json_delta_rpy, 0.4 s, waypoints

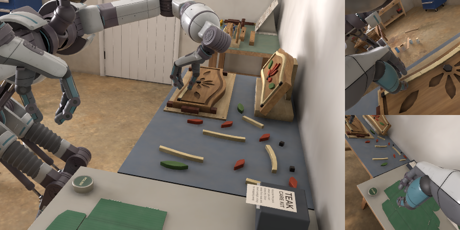R 399 -640 272, -1 1 -100, 94 35 0, 23, tips 21 36 153, 33 80 155, 9 80 154. L 630 134 69, -1 6 -100, 98 -21 -2, 19, tips 21 -38 154, 34 -78 155, 10 -77 155. Camera 721 -1272 609, -9 89 -44, 99 12 6

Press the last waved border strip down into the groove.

{"right": {"position": {"x": -0.4, "y": 0.2, "z": 0.3}, "grip": 0.20, "thumb": {"thumb_x": -0.1, "thumb_y": 0.1, "thumb_z": 0.0}, "index": {"index_x": -0.1, "index_y": 0.7, "index_z": 0.0}, "middle": {"middle_x": 0.0, "middle_y": -0.1, "middle_z": 0.0}}, "left": {"position": {"x": 20.9, "y": -13.3, "z": -3.1}, "rotation": {"roll": -3.9, "pitch": -0.3, "yaw": 0.7}, "thumb": {"thumb_x": 0.0, "thumb_y": -0.2, "thumb_z": 0.0}, "index": {"index_x": -0.1, "index_y": 0.6, "index_z": -0.1}, "middle": {"middle_x": 0.0, "middle_y": -0.8, "middle_z": 0.0}}}
